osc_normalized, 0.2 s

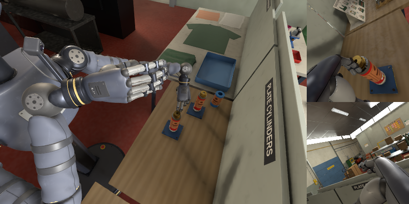R 448 116 701, 32 93 -18, 89 -23 39, 96, tips 15 -12 123, 21 106 124, 4 106 125, -13 107 122, -28 104 102. L 543 416 214, 1 -1 -100, -30 95 -1, 65, tips 15 -4 125, 25 -83 126, 8 -84 125, -10 -40 66, -21 -39 60. Base. Camera 569 -142 918, -20 58 -79, 94 35 2

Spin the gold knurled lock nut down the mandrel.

[0.003, 0.004, -0.001, 0.000, 0.000, 0.000, -1.00, 0.000, 0.000, 0.000, 0.000, 0.000, 0.000, 0.000, 0.000, 0.000, 0.000, 0.000, 0.000, 0.000, 0.000, 0.000, 0.055, -0.128, -0.004, 0.000, 0.000, 0.000, -0.45, 0.000, 0.000, 0.000, 0.000, 0.000, 0.000, -0.019, -0.008, 0.002, 0.000, 0.000, 0.000, 0.000, 0.000, 0.000, 0.004, 0.000, -0.001]
